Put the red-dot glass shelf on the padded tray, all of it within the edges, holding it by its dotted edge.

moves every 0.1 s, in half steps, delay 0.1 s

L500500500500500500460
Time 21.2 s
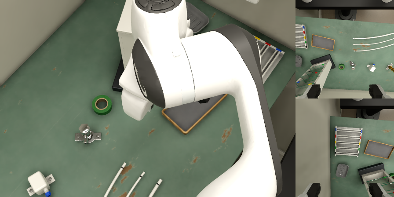C564 R568714432500600500447500415080e652658346 L500688345500600500447500415080e531659233

L512504503497506508460
L533512505492512521460
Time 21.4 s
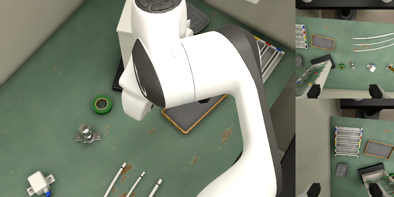C564 R568714432500600500447500415080e652658346 L500688345499600500446499416080e531659233

L546524516488518527460
L538530527489520531471
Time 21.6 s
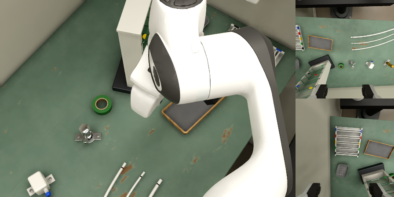C564 R568714432500600500447500415080e652658346 L504690346490599496442491419046e532659233

L525538534489518531500
L521540538489518531500
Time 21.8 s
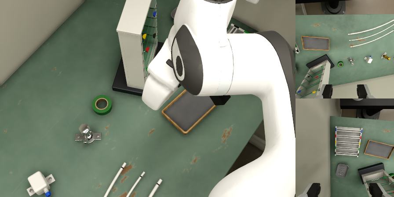C564 R568714432500600500447500415080e652658346 L508694349478597493438481424036e534659235

L516538541487520531500
L514540543487520531500
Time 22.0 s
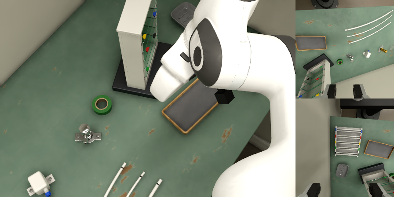C564 R568714432500600500447500415080e652658346 L510698354467594490436470430028e534661239

L510540543489520531500
L508540543489520531500
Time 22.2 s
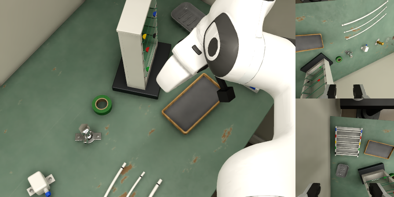C564 R568714432500600500447500415080e652658346 L511703358455589488435459437028e535663244

L506538544489518531500
L506540546489518531500
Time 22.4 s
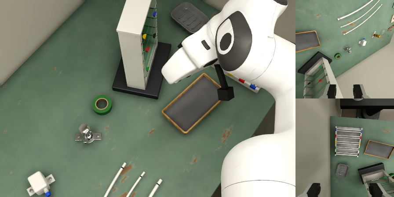C564 R568714432500600500447500415080e652658346 L512707363445582488435449443028e535666249

L504538544489520531500
L504540544489520531500
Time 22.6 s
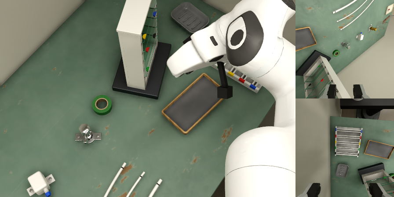C564 R568714432500600500447500415080e652658346 L512711368435575489438439450028e536669254

L502538546489520531500
L500538546489520531500
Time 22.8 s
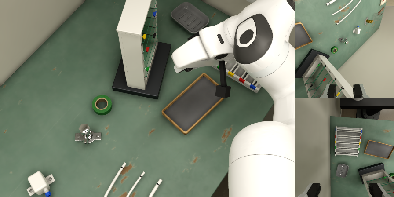C564 R568714432500600500447500415080e652658346 L513714372428569490441432456028e538672259

L498538544489520531500
L498538544489520531500
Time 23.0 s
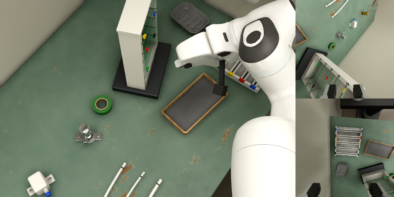C564 R568714432500600500447500415080e652658346 L512719378418557494448422465028e539676263

L498538546489520531500
L498538546489520531500
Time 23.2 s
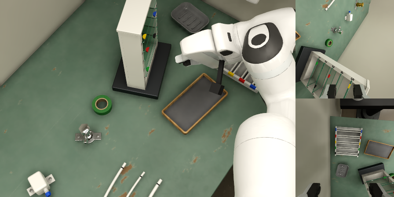C564 R568714432500600500447500415080e652658346 L512723383412547498455415473028e541679267

L496538547489520531500
L494538547489520531500
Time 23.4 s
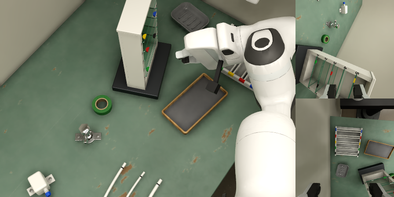C564 R568714432500600500447500415080e652658346 L512727388407537502464409480028e542684270

L494538547489520531500
L494536547489520531500
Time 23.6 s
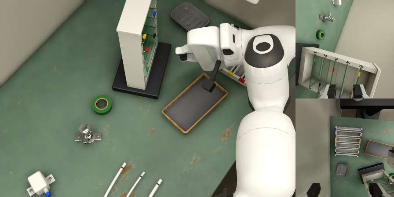C564 R568714432500600500447500415080e652658346 L512731394404526508473405487028e544688274

L492536547489520531500
L488534545488518529500
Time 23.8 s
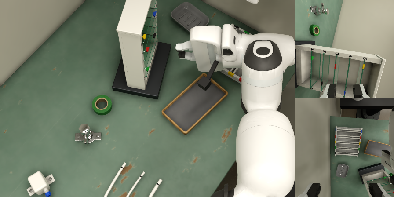C564 R568714432500600500447500415080e652658346 L511735399402515514484402493028e545693277

L490534543490516523500
L489530539493512517500
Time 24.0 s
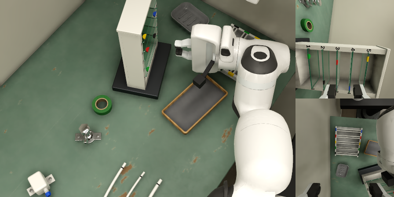C564 R568714432500600500447500415080e652658346 L510739404402506519494400498028e546698280

L481528538497508510500
L471530539
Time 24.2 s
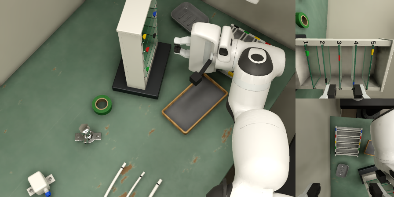C564 R568714432500600500447500415080e652658346 L509742408403501523499400500028e546703282

L472522529
L485510513
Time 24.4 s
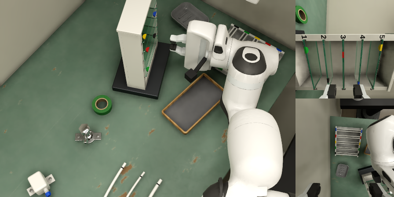C564 R568714432500600500447500415080e652658346 L506745412403500523500400500028e545709285

hold
hold
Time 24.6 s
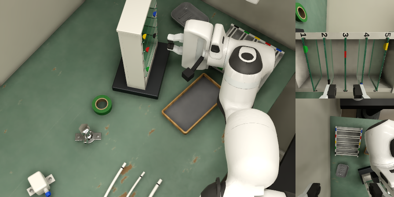C564 R568714432500600500447500415080e652658346 L505745413403500524500400500028e545712286

hold
hold
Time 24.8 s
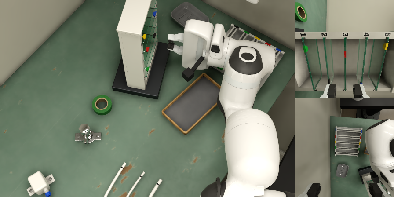C564 R568714432500600500447500415080e652658346 L505746413403500524500400500028e545712286

hold
L498498500
hold
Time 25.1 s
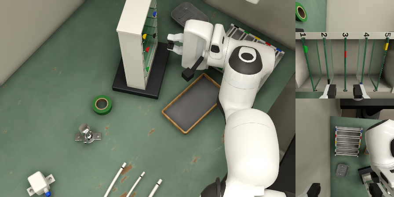C564 R568714432500600500447500415080e652658346 L505746413403500524500400500028e544712286

hold
hold
L476500506
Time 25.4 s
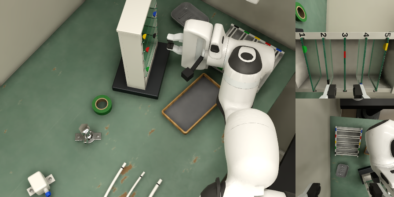C564 R568714432500600500447500415080e652658346 L505745413403500524500400500028e544712286

L453500510
L439500511
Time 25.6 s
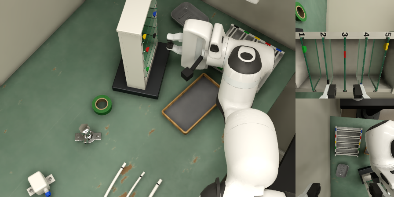C564 R568714432500600500447500415080e652658346 L504745413403500524500400500028e544712286

L447500513
L461500511
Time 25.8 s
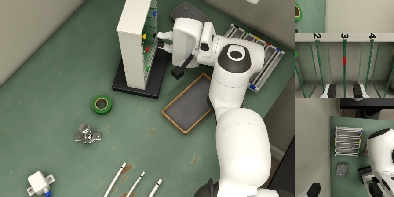C564 R568714432500600500447500415080e652658346 L497745415403500523500400500028e541714287

L472500506
L488500503
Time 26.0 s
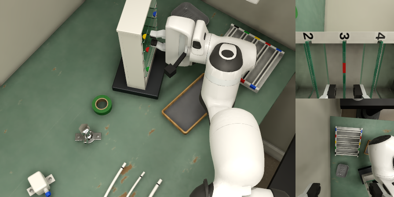C564 R568714432500600500447500415080e652658346 L492745416403500524500400500028e539716287

hold
L500500500
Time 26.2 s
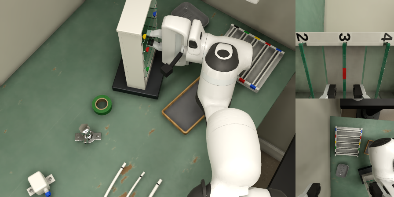C564 R568714432500600500447500415080e652658346 L490745416403500524500400500028e538717288

L500500500500500500472
hold
hold
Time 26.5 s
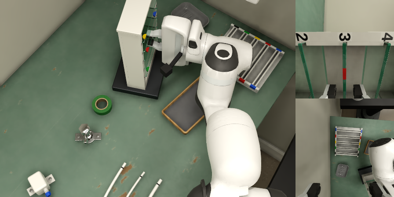C564 R568714432500600500447500415080e652658346 L490745416403500524500400500028e538717288

hold
hold
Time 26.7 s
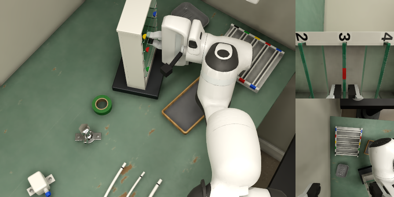C564 R568714432500600500447500415080e652658346 L490745416403500524500400500004e538717288

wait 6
L502500500
hold
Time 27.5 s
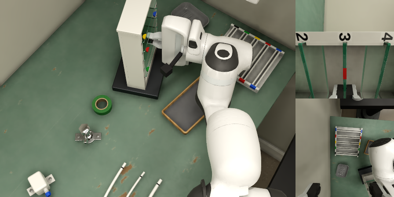C564 R568714432500600500447500415080e652658346 L490745416403500524500400500004e538717288

hold
hold
L514500497
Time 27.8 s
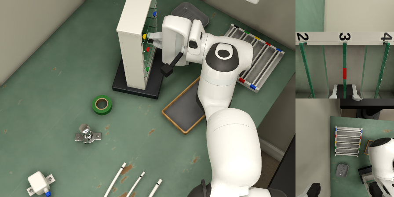C564 R568714432500600500447500415080e652658346 L491745416403500524500400500004e539717288

L531500491
L551500488
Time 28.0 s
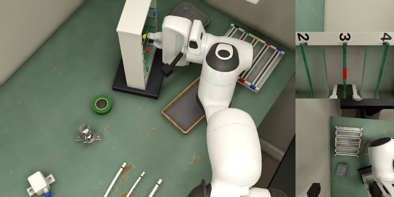C564 R568714432500600500447500415080e652658346 L491745416403500524500400500004e539716287

L557500485
L555500487
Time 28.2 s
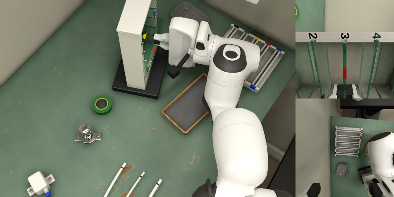C564 R568714432500600500447500415080e652658346 L497745415403500524500400500004e541714287

L549500488
L531498491
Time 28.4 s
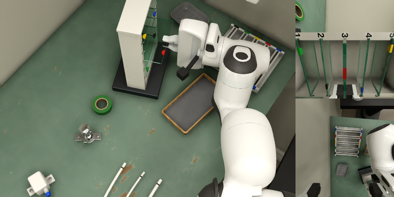C564 R568714432500600500447500415080e652658346 L503745413403500524500400500004e544712286

L518498494
hold
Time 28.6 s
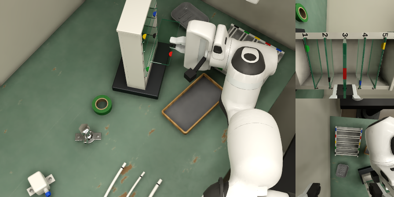C564 R568714432500600500447500415080e652658346 L507745412403500524500400500004e546711285

hold
hold
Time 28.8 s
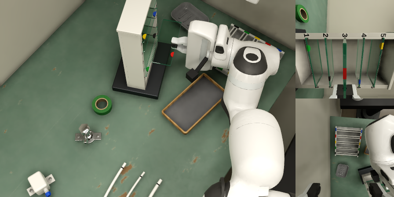C564 R568714432500600500447500415080e652658346 L508745412403500524500400500004e546711285

L517504492493506489500
L534512481486514477500
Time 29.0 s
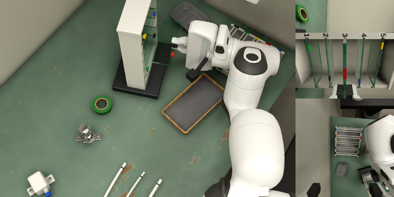C564 R568714432500600500447500415080e652658346 L508745412403500524500400500004e546711285

L538510473485516471500
L529520467483514469500
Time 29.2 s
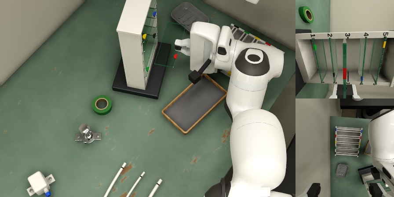C564 R568714432500600500447500415080e652658346 L511746411404506527495400504004e546703283

L523524466483514471500
L525524464483514471500
